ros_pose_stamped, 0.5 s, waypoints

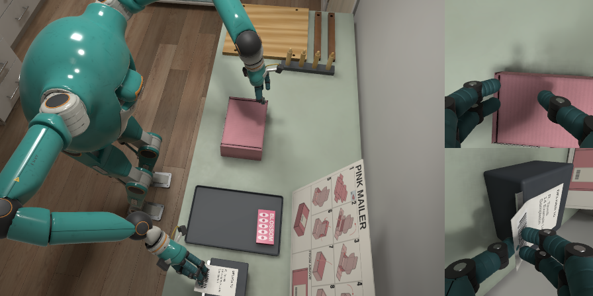R 484 -556 90, 66 -31 -69, 72 0 69, 0, tips 0 -9 146, 12 11 147, -12 7 147. L 603 42 177, 24 7 -97, 0 -100 -7, 40, tips 0 29 145, 12 -28 147, -12 -28 147. Base. Camera 608 -722 1095, -10 50 -86, 99 15 -3
right_pose: {position: {x: 0.4838, y: -0.5562, z: 0.0899}, orientation: {x: 0.689, y: 0.608, z: 0.158, w: 0.361}}
right_gripper: {position: 0.0005}
right_thumb: {thumb_x: 0.0000, thumb_y: -0.0086, thumb_z: 0.1459}
right_index: {index_x: 0.0115, index_y: 0.0108, index_z: 0.1470}
right_middle: {middle_x: -0.0115, middle_y: 0.0071, middle_z: 0.1472}
left_pose: {position: {x: 0.6030, y: 0.0422, z: 0.1770}, orientation: {x: -0.992, y: 0.004, z: -0.122, w: 0.035}}
left_gripper: {position: 0.0399}
left_thumb: {thumb_x: 0.0000, thumb_y: 0.0292, thumb_z: 0.1455}
left_index: {index_x: 0.0115, index_y: -0.0278, index_z: 0.1468}
left_middle: {middle_x: -0.0115, middle_y: -0.0279, middle_z: 0.1466}
base: {forward: 0.0000, left: 0.0000, turn_left: 0.000}

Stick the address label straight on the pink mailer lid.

right_pose: {position: {x: 0.4865, y: -0.5565, z: 0.1088}, orientation: {x: 0.690, y: 0.610, z: 0.157, w: 0.357}}
right_gripper: {position: 0.0000}
right_thumb: {thumb_x: 0.0000, thumb_y: 0.0185, thumb_z: 0.1285}
right_index: {index_x: 0.0115, index_y: -0.0131, index_z: 0.1350}
right_middle: {middle_x: -0.0115, middle_y: -0.0133, middle_z: 0.1350}
left_pose: {position: {x: 0.6030, y: 0.0413, z: 0.1768}, orientation: {x: -0.992, y: 0.004, z: -0.122, w: 0.035}}
left_gripper: {position: 0.0405}
left_thumb: {thumb_x: 0.0000, thumb_y: 0.0297, thumb_z: 0.1461}
left_index: {index_x: 0.0115, index_y: -0.0275, index_z: 0.1470}
left_middle: {middle_x: -0.0115, middle_y: -0.0280, middle_z: 0.1468}
base: {forward: -0.0004, left: 0.0002, turn_left: 0.000}
